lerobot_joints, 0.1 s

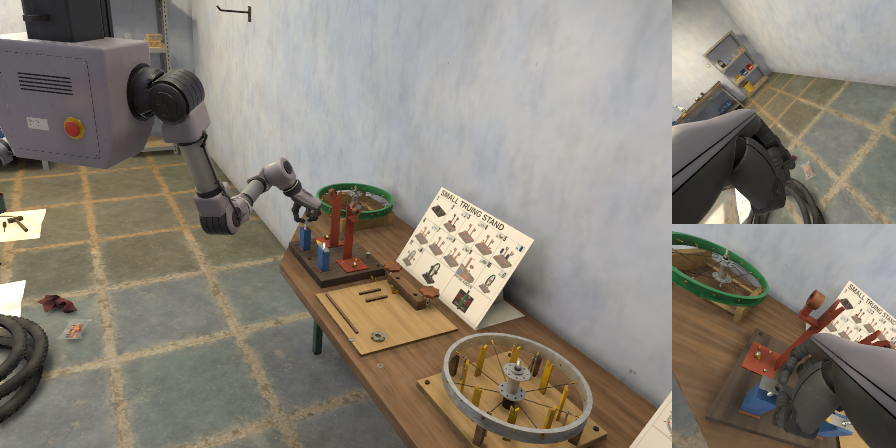R joints 11 9 85 -22 -78 64, 505 -419 130, 2 3 -100, 46 -89 -2, 4, tips 15 32 108, 22 55 111, 5 45 63, -12 43 56, -28 40 51. L joints -5 39 126 17 -86 42, 440 420 282, 0 0 -100, -93 -37 0, 0, tips 21 -44 81, 20 -47 125, 5 -44 74, -11 -40 66, -27 -38 60. Torso joints 598. Base. Camera -1021 -801 871, 89 17 -42, 21 -98 6
{"right_j1.pos": 10.8, "right_j2.pos": 9.0, "right_j3.pos": 85.1, "right_j4.pos": -22.3, "right_j5.pos": -77.5, "right_j6.pos": 64.0, "right_grip.pos": 4, "right_thumb_x.pos": 14.9, "right_thumb_y.pos": 31.5, "right_thumb_z.pos": 108.4, "right_index_x.pos": 21.6, "right_index_y.pos": 55.2, "right_index_z.pos": 110.9, "right_middle_x.pos": 5.0, "right_middle_y.pos": 45.2, "right_middle_z.pos": 62.8, "right_ring_x.pos": -11.8, "right_ring_y.pos": 42.8, "right_ring_z.pos": 56.0, "right_little_x.pos": -27.8, "right_little_y.pos": 40.3, "right_little_z.pos": 50.8, "left_j1.pos": -4.9, "left_j2.pos": 39.0, "left_j3.pos": 126.5, "left_j4.pos": 17.2, "left_j5.pos": -85.6, "left_j6.pos": 41.5, "left_grip.pos": 0, "left_thumb_x.pos": 20.8, "left_thumb_y.pos": -43.9, "left_thumb_z.pos": 80.6, "left_index_x.pos": 20.4, "left_index_y.pos": -47.3, "left_index_z.pos": 124.6, "left_middle_x.pos": 5.0, "left_middle_y.pos": -43.9, "left_middle_z.pos": 74.1, "left_ring_x.pos": -11.3, "left_ring_y.pos": -39.9, "left_ring_z.pos": 66.1, "left_little_x.pos": -27.1, "left_little_y.pos": -37.7, "left_little_z.pos": 60.0, "t1.pos": 598.1, "forward.pos": 0.0, "left.pos": 0.0, "turn_left.pos": 0.0}

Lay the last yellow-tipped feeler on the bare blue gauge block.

{"right_j1.pos": 10.7, "right_j2.pos": 9.1, "right_j3.pos": 84.8, "right_j4.pos": -22.2, "right_j5.pos": -77.2, "right_j6.pos": 64.2, "right_grip.pos": 0, "right_thumb_x.pos": 16.9, "right_thumb_y.pos": 41.4, "right_thumb_z.pos": 103.4, "right_index_x.pos": 21.6, "right_index_y.pos": 47.2, "right_index_z.pos": 106.8, "right_middle_x.pos": 5.0, "right_middle_y.pos": 45.2, "right_middle_z.pos": 62.7, "right_ring_x.pos": -11.6, "right_ring_y.pos": 43.0, "right_ring_z.pos": 56.4, "right_little_x.pos": -27.6, "right_little_y.pos": 40.5, "right_little_z.pos": 51.5, "left_j1.pos": -4.9, "left_j2.pos": 39.0, "left_j3.pos": 126.5, "left_j4.pos": 17.2, "left_j5.pos": -85.6, "left_j6.pos": 41.5, "left_grip.pos": 0, "left_thumb_x.pos": 20.8, "left_thumb_y.pos": -44.0, "left_thumb_z.pos": 80.7, "left_index_x.pos": 20.1, "left_index_y.pos": -47.9, "left_index_z.pos": 125.0, "left_middle_x.pos": 5.0, "left_middle_y.pos": -43.4, "left_middle_z.pos": 74.5, "left_ring_x.pos": -11.1, "left_ring_y.pos": -39.9, "left_ring_z.pos": 66.0, "left_little_x.pos": -26.8, "left_little_y.pos": -37.0, "left_little_z.pos": 60.4, "t1.pos": 598.1, "forward.pos": 0.1, "left.pos": 0.1, "turn_left.pos": 0.0}
